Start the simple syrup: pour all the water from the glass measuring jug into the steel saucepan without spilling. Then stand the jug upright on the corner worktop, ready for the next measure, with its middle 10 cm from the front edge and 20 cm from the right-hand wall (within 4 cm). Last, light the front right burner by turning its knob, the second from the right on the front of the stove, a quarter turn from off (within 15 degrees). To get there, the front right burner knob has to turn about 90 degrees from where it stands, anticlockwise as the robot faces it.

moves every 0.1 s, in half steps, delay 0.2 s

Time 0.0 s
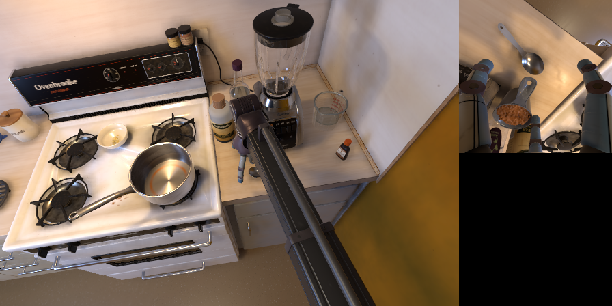C556 R501679360500600500401500488142t500418647i571541647m429541647e508617336

hold
R500498500
R500486500e500486500
R500470500e500470500
R500450500e500456500
R500436500e500448500
R500430500e500444500
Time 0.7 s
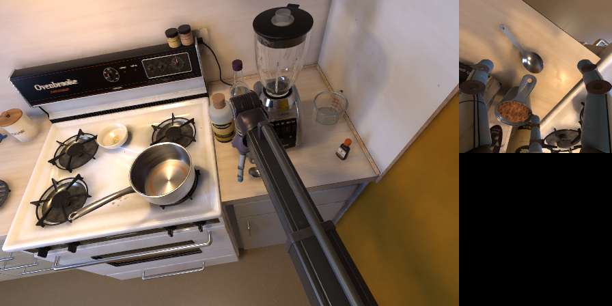C556 R501677360500600500401500488142t500418647i571541647m429541647e508615336

R500432500e500444500
R500432500e500444500
R500440500e500444500
R500454500e500454500
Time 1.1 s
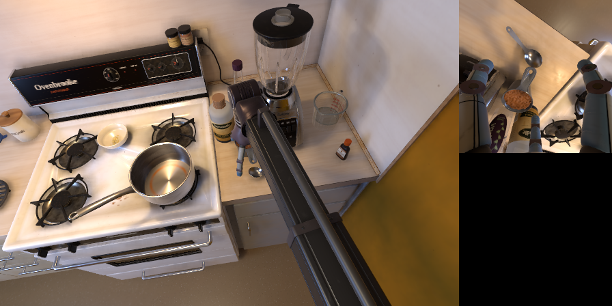C556 R501667360500600500401500488142t500418647i571541647m429541647e508606336

hold
hold
hold
hold
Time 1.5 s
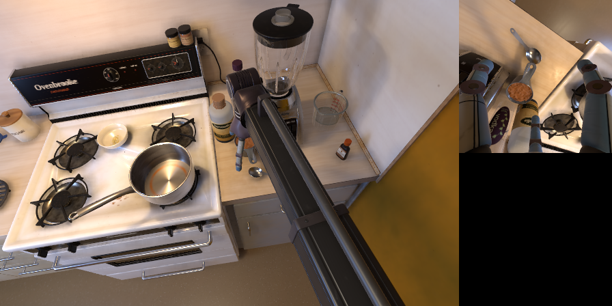C556 R501659360500600500401500488142t500418647i571541647m429541647e508597336

hold
R504500491500502500500
R511500480500504500500
R528500464500508500500
R546500456500512500500
R579500462500520500500
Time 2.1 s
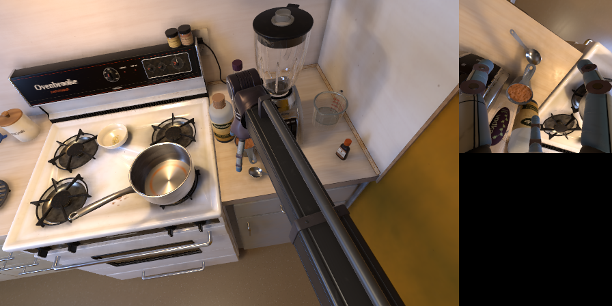C556 R502659358500600500401500489142t500418647i571541647m429541647e509597334

R609500476500528500500
R631500493500534500500
R641500506500540500500
R642500517500542500500
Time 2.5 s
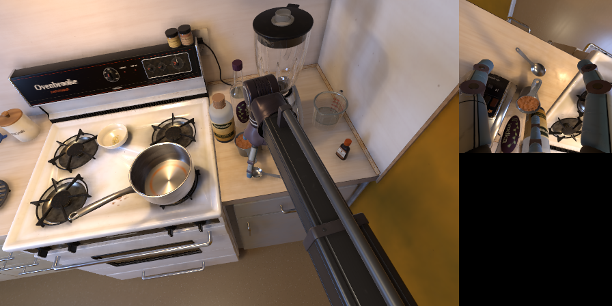C556 R513659352500600500400500499142t500418647i571541647m429541647e519597328

R642500525502546500500
R636500540502546499500
R631500555504546499500
R619500575504544499500
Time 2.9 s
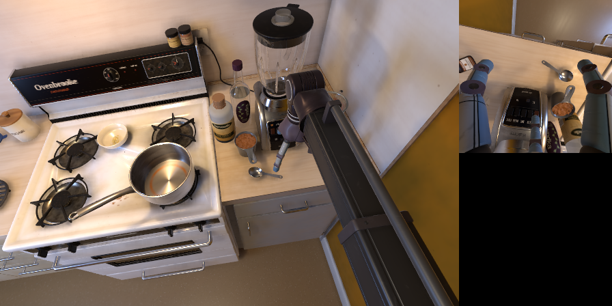C556 R538659354499600500403499524142t500418647i571541647m429541647e541597329

R607500592504544499500
R590500609504540499500
R577500620504536501500
R565500627506528501500
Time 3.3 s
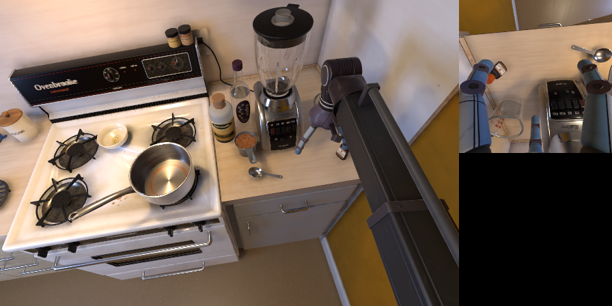C556 R559659366500600503413499549142t500418647i571541647m429541647e559597339

R558500630506520501500
R549500626504512499500
R543500618504506499500
R535500599
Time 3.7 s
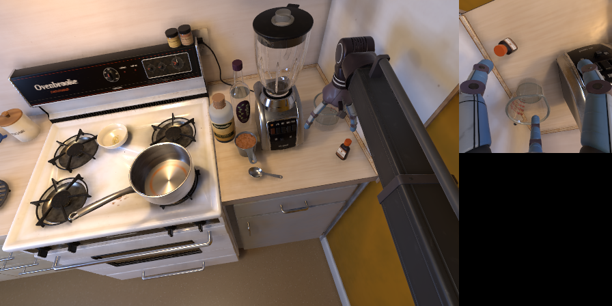C556 R570659384500600505423497563142t500418647i571541647m429541647e570597359

R529500581
R519500556
R513500538
hold
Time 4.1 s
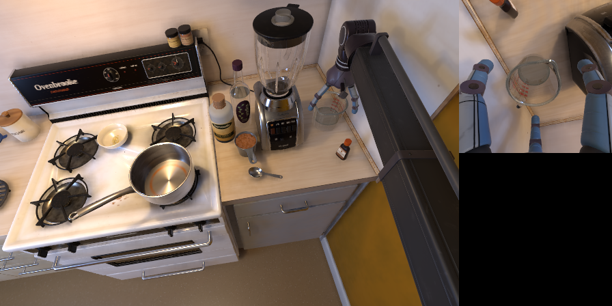C556 R578659404500600507425496566142t500418647i571541647m429541647e576597376

hold
hold
R500500500
hold
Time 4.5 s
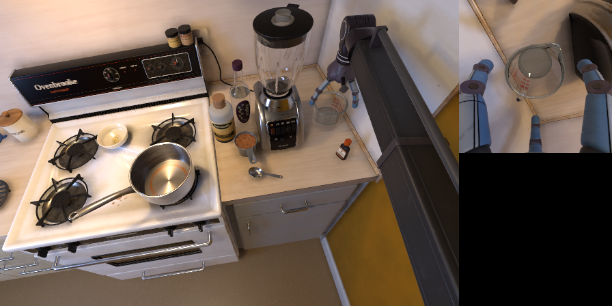C556 R580659410500600507425496566142t500418647i571541647m429541647e578597381

hold
R500510500e500510498
R500526500e500528498
R500546500e500542500
R500560500e500552500
R500566500e500556500
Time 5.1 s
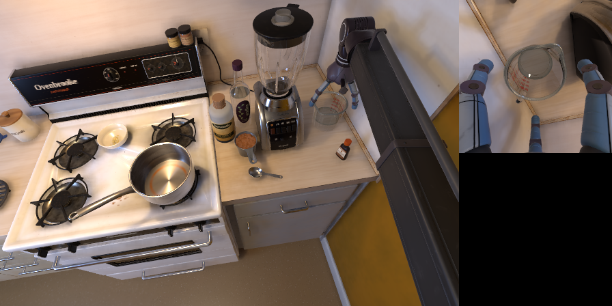C556 R580660410500600507425495566142t500418647i571541647m429541647e578599381

R500564500e500556500
R500554500e499554498
hold
hold
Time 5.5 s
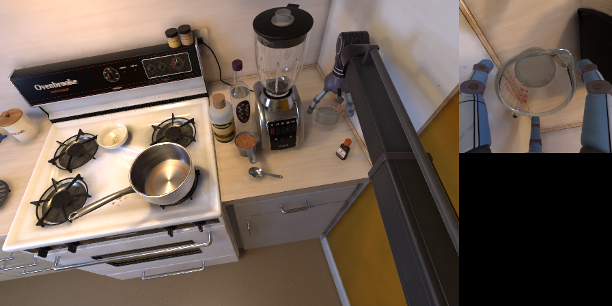C556 R580671410500600507425496566142t500418647i571541647m429541647e578608381

hold
hold
Rt500505500i496498500m504498500
Rt500510500i491495500m509495500
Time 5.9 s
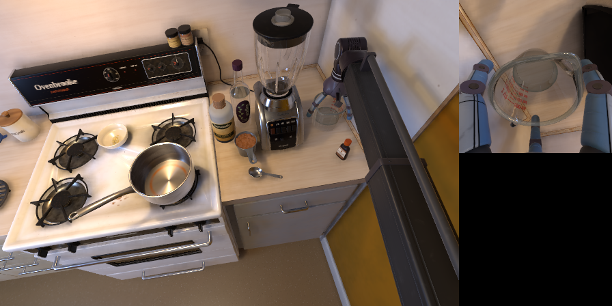C556 R580674410501600507425496566142t500418647i571541647m429541647e577613381

Rt500512500i490494500m510494500
Rt500510500i491495500m509494500
Rt500507500i491495500m509495500
Rt500505500i491495500m510495500
Rt500505500i491495500m510495500
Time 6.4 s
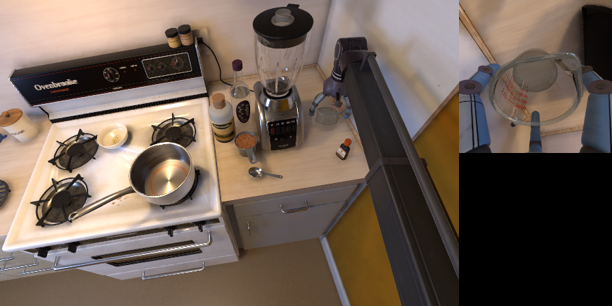C556 R580674410501600507425496566121t500432647i559534647m441534647e577613381

Rt500506500i501501500m510495500
Rt500494500m504498500
Rt500509501i483490500m514491500
Rt500525500i463478495m531481495
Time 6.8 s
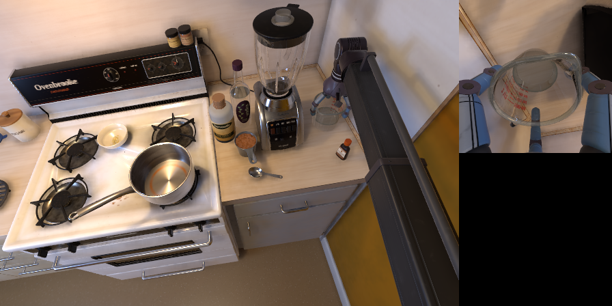C556 R580674410501600507425496566109t500436647i555532647m449530647e577613381

Rt500541495i451471486m545473485
Rm546473485
Rt500536496i452470486
R500500500t500535496m545472485
hold
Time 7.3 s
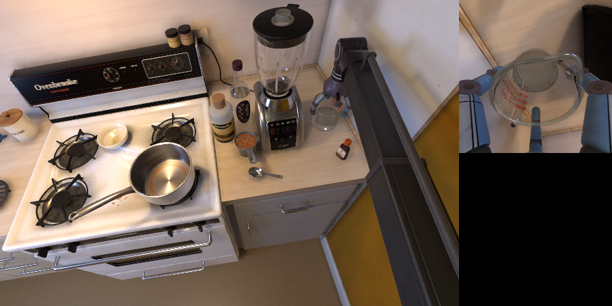C556 R580674411500600507425495566104t500439647i553532647m451529647e578613381

hold
R500498500
R500488500e498488500
R500474500e498474500
R500456500e498460500
R500440498e499450498
R500424498e500444494
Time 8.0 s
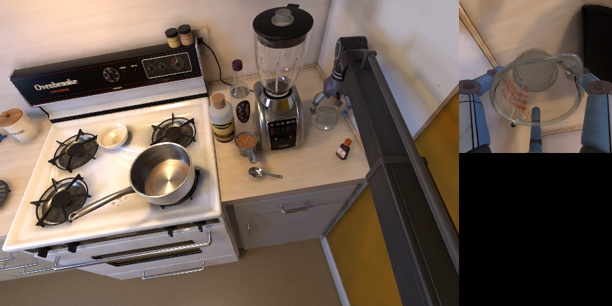C556 R580674411500600507425495566104t500439647i553532647m451529647e578611381

R500424498i453468486e500444494
R499422498e500444494
R499424498e499444496
R500424498e499444498
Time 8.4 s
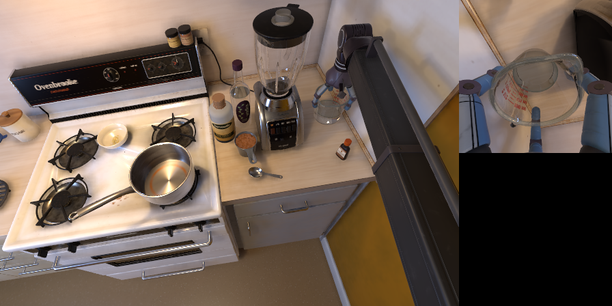C556 R580665411500600508425495566104t500439647i553532647m451529647e578602381

R500424498e499444498
R500426498e500444498
R500424498e499444498
R500426500e499444498
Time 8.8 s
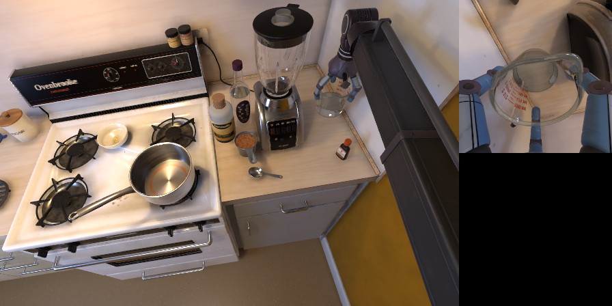C556 R580655411500600508425495566104t500439647i553532647m451529647e578592381

R500430500e499444498
R500440498e500446500
R499456498
hold
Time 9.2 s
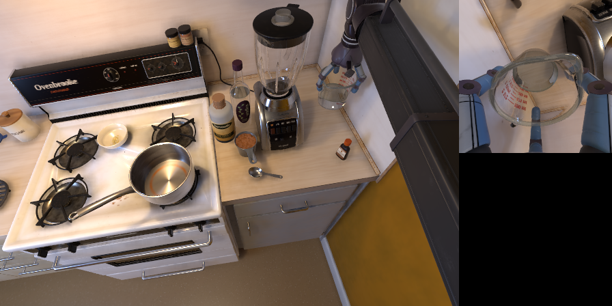C556 R580643411501600508425495566104t500439647i553532647m451529647e578582381

hold
hold
R500498490
R501498480
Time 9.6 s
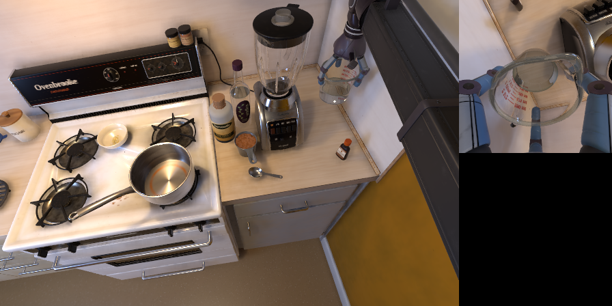C556 R580638411500600507425496566104t500439647i553532647m451529647e577577381

R501498461
R502498443i454467486
R502498418
R501498397
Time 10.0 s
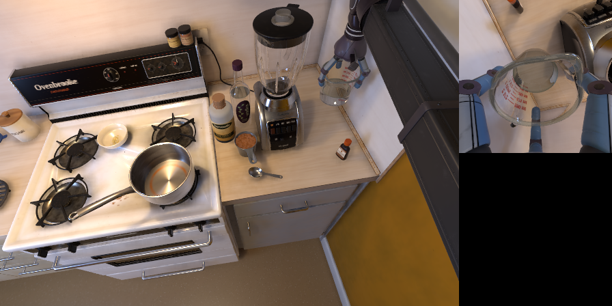C556 R580638409500600507425496566104t500439647i553532647m451529647e578577378

R493498379
R480498371
R455498375
R429498388
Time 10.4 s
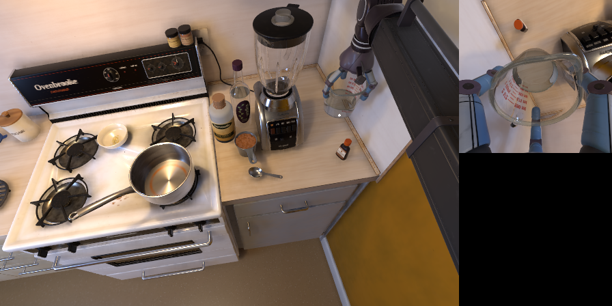C556 R580638395500600507425495566104t500438647i553532647m451529647e577577363

R403498408
R386498426
R376498442
R371500454
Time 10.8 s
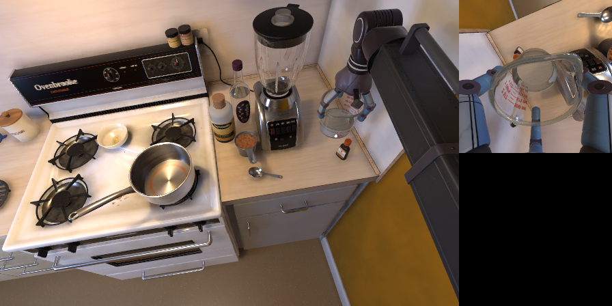C556 R570638372501600508425495566104t500438647i553531647m451529647e568577343

R367500463
R365500471
R364498476
R365498481
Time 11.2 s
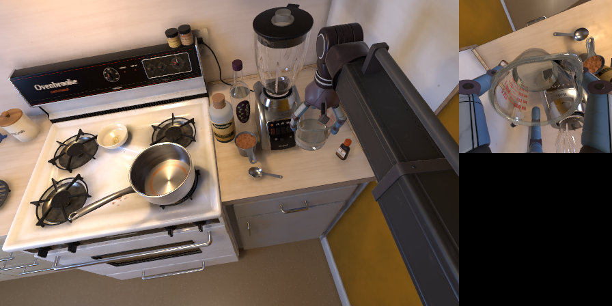C556 R548638364501600507425496566104t500438647i553531647m452529647e549577334

R364498483502500499500
R364498485505500497500m544471485
R362496484513498491500
R362492484520498486500
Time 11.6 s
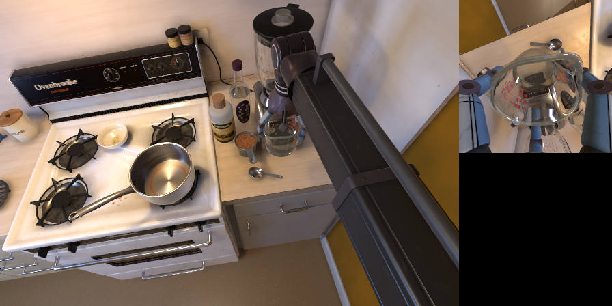C556 R524638360501600508425496566104t500438647i553531647m452529647e528577331

R361488486528500480500
R361482488531500477500
R361474494535500474500
R363466503535500474500
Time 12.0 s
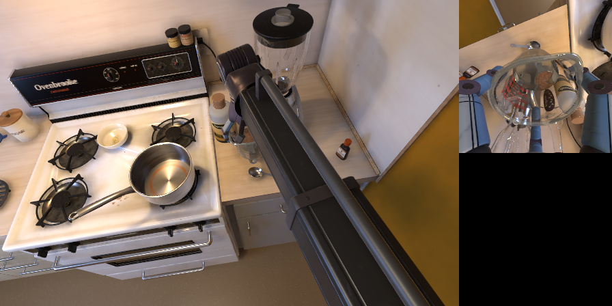C556 R500637358509598517425495565104t500438647i553531647m452529647e503577323

R367460514538500472500
R374456526536500472500
R384454537535500474500
R394454546531500477500
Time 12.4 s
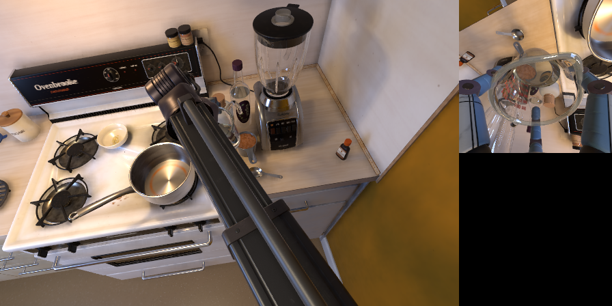C556 R477632359524590537424494564104t500438647i554531647m452529647e475577314

R408458547525500482500
R423464545520500484500m542471485
R441470539516498487500
R453476532513498491500
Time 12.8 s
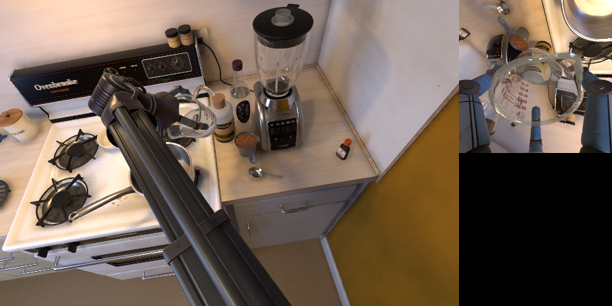C556 R460625366535579551423493563104t500438647i554531647m452529647e451577314

R468484523
R480488514505500497500
R488492505
R496494501502500499500
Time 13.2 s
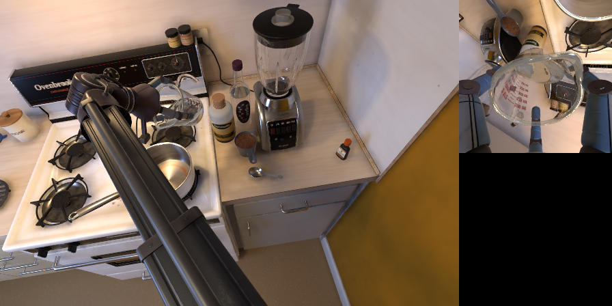C556 R449621373540571558422493562104t500438647i554531647m452529647e440577317

hold
R500496498502500499500
Rm542470485
hold
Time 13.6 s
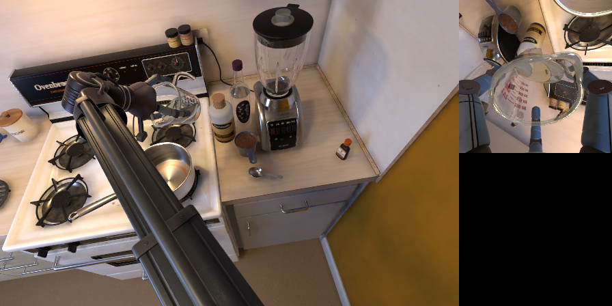C556 R448620374540570559422493562104t500438647i554531647m452529647e438577318

hold
R500502498e497510497
R500516498e497522497
R500534498e499538498
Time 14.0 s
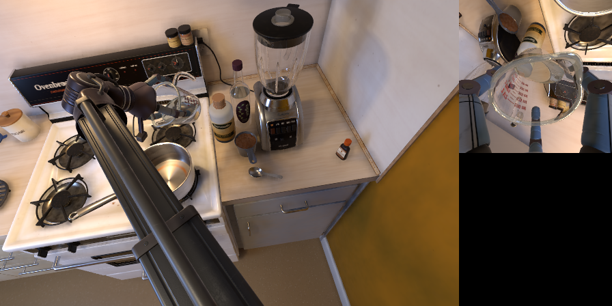C556 R448620374540570559422493562104t500438646i554531647m452529647e438577318

R500552498e500548500
R500562498e501554502
R500564498e501556502
R500560498e500556500
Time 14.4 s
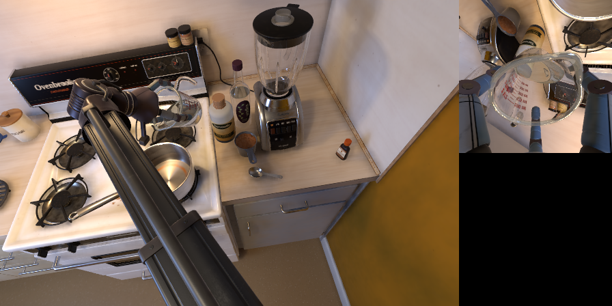C556 R448625374540570559422493562104t500438646i554531647m452529647e438582318

R501558496e498556500
R501554496e499556498
R500544498i453469486m541469485e496556493
R499526498e497538497
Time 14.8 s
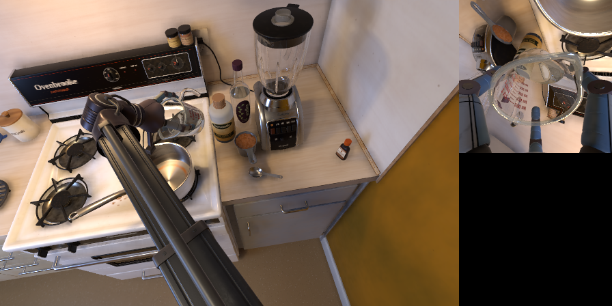C556 R448636374540571558422493562104t500438646i554531647m452529647e438592319

Re496518499
hold
hold
hold
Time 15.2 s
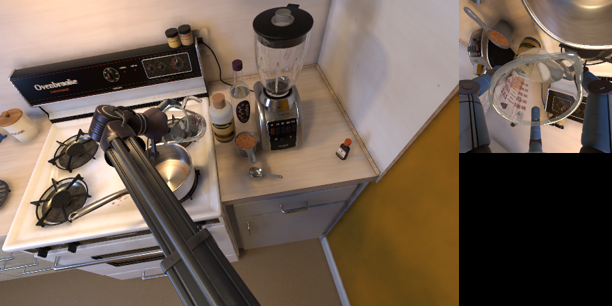C556 R447642374540570559422493562104t500437646i554531647m452528647e438599318

R499494496503500497500
R498488493505500495500
R494480490510500492500
R491474487513500491500
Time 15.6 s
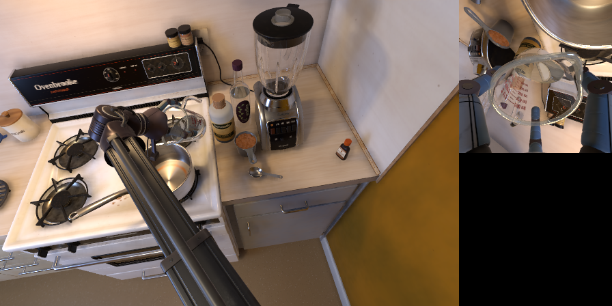C556 R448642374540570559422493562104t500437646i554531647m452528647e438599318

R491470485515500489500
R491470485516500487500
R491470485516500487500
R489470485515500489500
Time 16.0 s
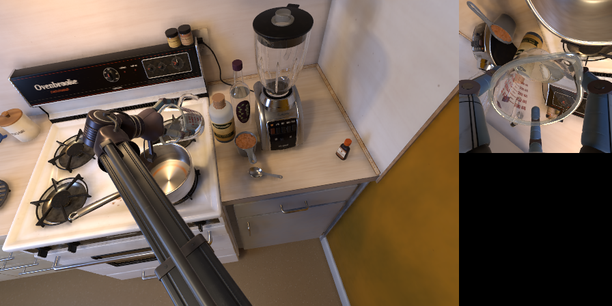C556 R446639373544564563422493562104t500437646i554531647m452528647e435599314

R489470485513500491500
R491470485513500491500
R493470486513500489500
R493470488513500489500
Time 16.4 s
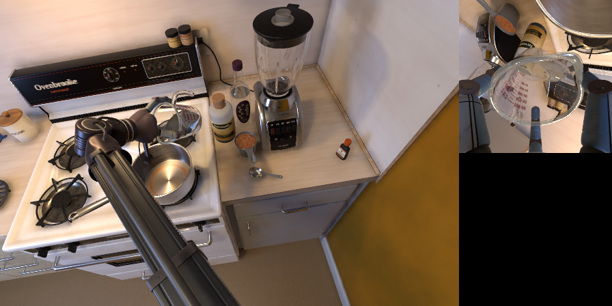C556 R445634371547557567421492561104t500437646i554531647m452528647e432599310

R494470490513500489500
R494468490513500491500
R496468493513500491500
R496468493513500491500
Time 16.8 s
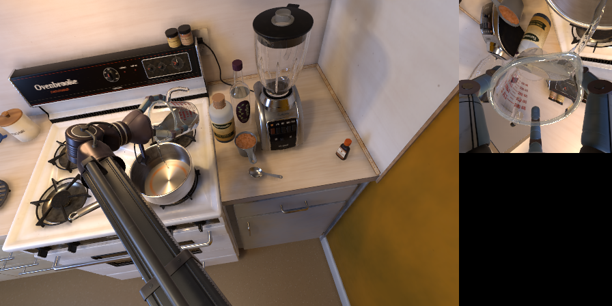C556 R444630369550550571421493561104t500437646i554531647m452528647e429599306

R498468493513500489500
R496468491513500489500
R496468491515500489500
R496468491515500491500
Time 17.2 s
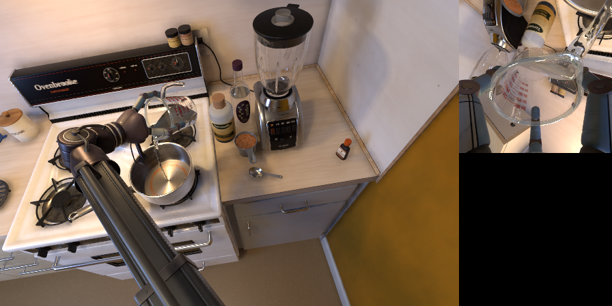C556 R443625368552542574420493560104t500437646i554531647m452528647e427599304

R496468493513500491500
R496466493513500491500
R496464493513500489500
R496466493513500489500
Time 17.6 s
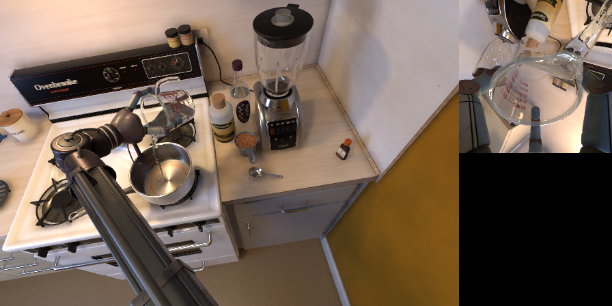C556 R442620367555533577420493560104t500437646i554531647m452528647e426599301

R496466493513500489500
R496468493513500489500m540470485
R496466491515500489500
R496466491515500489500
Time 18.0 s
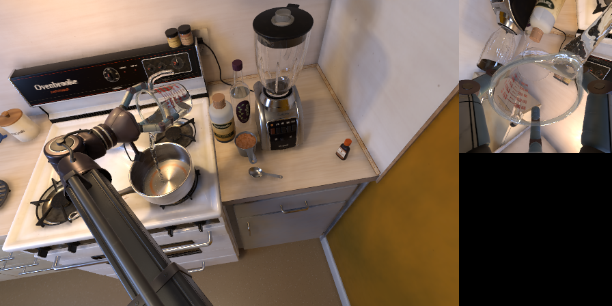C556 R441614366556524579420493559104t500437646i554531647m452528647e424599299

R496466491515500491500
R496466493513500491500
R496466493513500491500
R494464492513500491500
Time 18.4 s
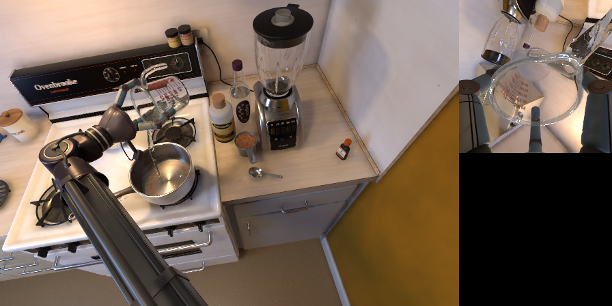C556 R440609365557515581419493559104t500437646i554531647m452528647e423599297

R494464490513500491500
R496464491513500491500
R496464491513502491500
R496464493513502489500
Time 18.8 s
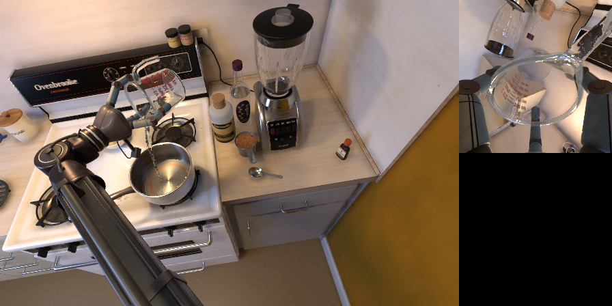C556 R439603364558506581419493558104t500437646i554531647m452528647e422599296

R496464493513500489500
R496462493513500489500
R494460490513500489500
R494458490516500487500
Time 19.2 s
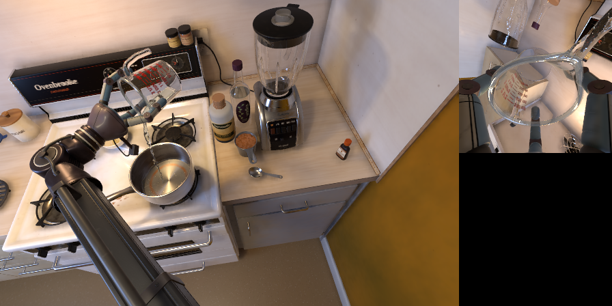C556 R438598362558497581419494558104t500437646i554531647m452528647e420599295

R492456490516500487500
R493456488517500488500
R492458490516500487500
R494462490515500489500
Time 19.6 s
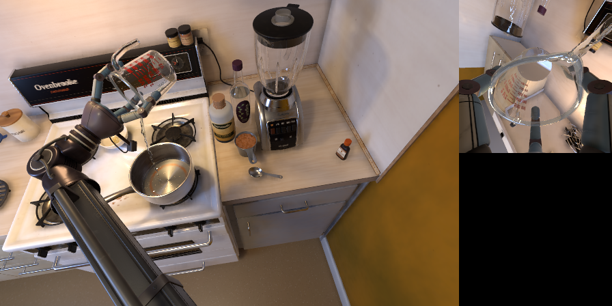C556 R437592361558488581418495558104t500437646i554531647m452528647e420599294

R498470493510500492500m539471486
R499478496508500494500
hold
R500492498
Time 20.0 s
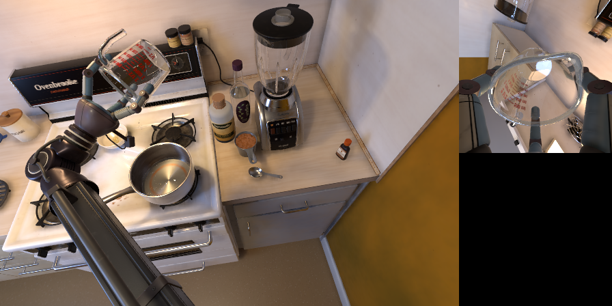C556 R436586359557477579418495557104t500437646i554531647m452528647e419599293

hold
hold
hold
hold
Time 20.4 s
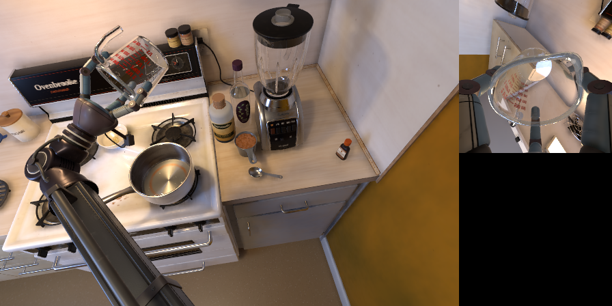C556 R436584359556475579418496557104t500437646i553531647m452528647e419599293

hold
R502496499
hold
hold
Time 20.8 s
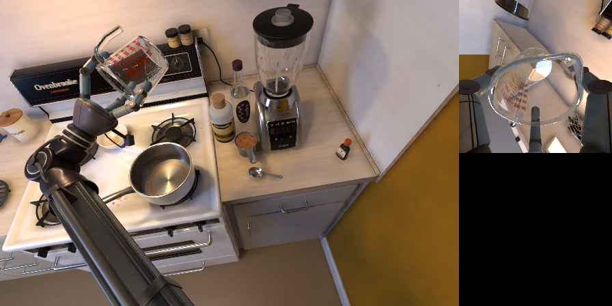C556 R436584359556475579418496557104t500437646i553531647m452528647e419599293

hold
hold
hold
hold
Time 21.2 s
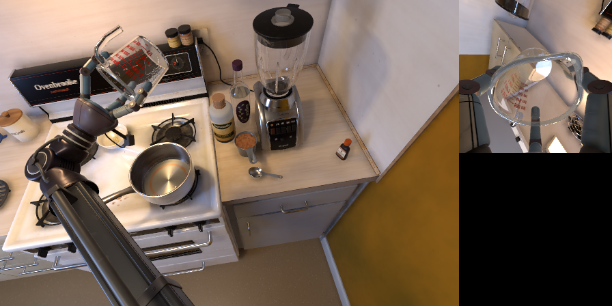C556 R436584359556475579418495557104t500437646i553531647m452528647e420599293

hold
hold
hold
R502498499
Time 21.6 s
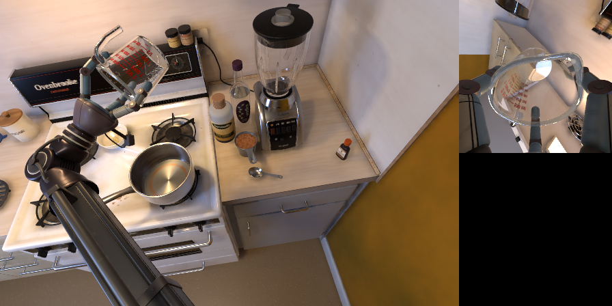C556 R436584359556475579418496557104t500437646i553531647m452528647e420599293

R507504496500500502500
R516512494495500505500
R532528489489500510500
R549544483483500512500
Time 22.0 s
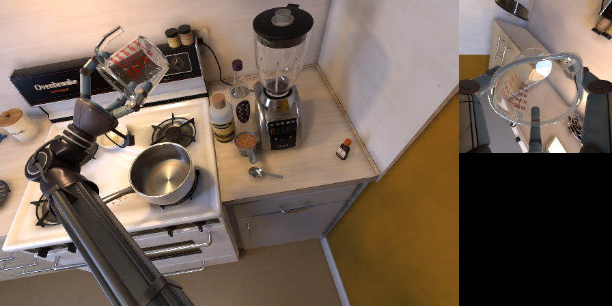C556 R436584359556475579418495557104t500437646i553531647m452528647e420599293

R569562478475500518500
R585578474469500523500
R596588470467500527500
R602594472464500528500
